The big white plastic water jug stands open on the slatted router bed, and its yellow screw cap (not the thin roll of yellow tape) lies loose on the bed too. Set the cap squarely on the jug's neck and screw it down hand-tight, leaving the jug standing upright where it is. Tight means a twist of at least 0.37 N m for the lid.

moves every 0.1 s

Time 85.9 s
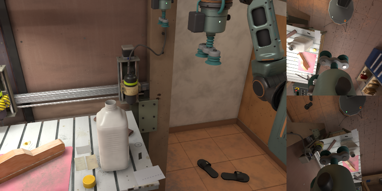C528 R519550490500600500524500403040e590510467 L535545376500600499523499403040e601517336

hold
R498500499
R492501495501500500500
R481503489502499500500
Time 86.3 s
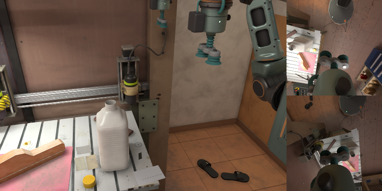C528 R517551488500600501524501403040e589511467 L535545376500600499523499403040e601517336

R467505480504499500500e479505486
R454510471505498501500e471508479
R444516462506497502500e463513475
R437523453506497502500e458519471 L499500498
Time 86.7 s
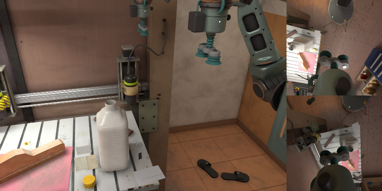C528 R496556475499600508527508404040e576515459 L535545376500600499523499403040e601517336

R433532444505496502500e454525468
R432542437503495503500e453532466
R435552431502494503500e453538464
R442561427501494503500e456544464
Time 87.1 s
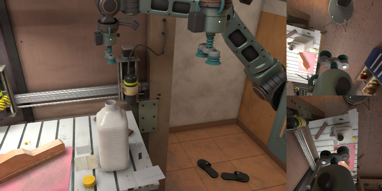C528 R468576448496599512534513407040e555529446 L535545376500600499523499403040e601517336

R452568426499496503500e460549465
R463572430497497502500e466552467
R474573435495498501500e472553469
R485571443495499500500e478550473
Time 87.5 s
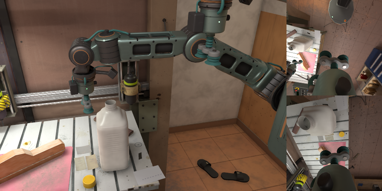C528 R454603422494599508537510408040e540551432 L535545376500600499523499403040e601517336

R494566452495501498500e484548477
R501559461495502498500e488543481
R505550470496502498500e492535485
R506538478497502498500e495529488
